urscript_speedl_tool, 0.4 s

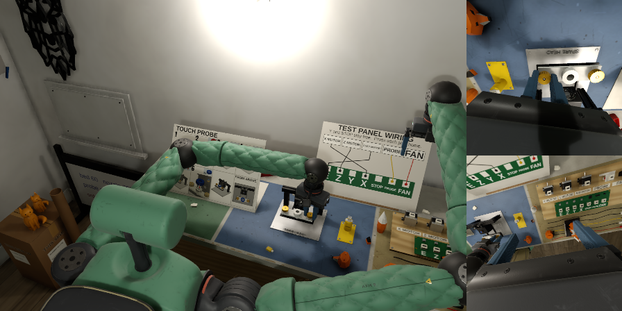R 577 714 927, 0 100 0, 92 0 -39, 110. L 240 985 943, 0 100 0, -79 0 62, 23. Base. Camera 1078, -3 60 80, 100 5 0

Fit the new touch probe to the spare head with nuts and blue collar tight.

speedl(in_tool([0.000, 0.000, 0.000, 0.00, 0.00, 0.00]), a=5) # right
rq_move(0) # right
speedl(in_tool([0.000, 0.000, 0.000, -0.01, 0.01, 1.86]), a=5) # left
rq_move(166) # left
set_base([0.000, 0.000, 0.000])
